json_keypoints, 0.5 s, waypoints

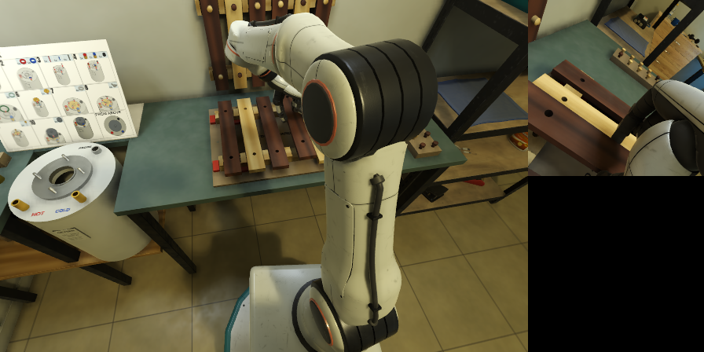R 623 33 86, 1 -6 -100, 14 -99 6, 26, tips 21 34 176, 21 99 178, 9 64 89, -14 60 80, -31 60 73. Camera 14 154 604, 58 -2 -81, -3 -100 0
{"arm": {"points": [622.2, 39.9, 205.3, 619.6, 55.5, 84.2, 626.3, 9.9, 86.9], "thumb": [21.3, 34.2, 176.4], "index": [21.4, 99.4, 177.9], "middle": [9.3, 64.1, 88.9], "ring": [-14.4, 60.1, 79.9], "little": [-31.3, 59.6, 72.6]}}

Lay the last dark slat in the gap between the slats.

{"arm": {"points": [618.9, 57.1, 179.0, 617.9, 58.7, 58.0, 622.8, 28.1, 61.6], "thumb": [23.3, 56.2, 171.3], "index": [23.9, 77.7, 172.8], "ring": [-14.7, 60.4, 79.9], "little": [-30.8, 59.6, 72.4]}}
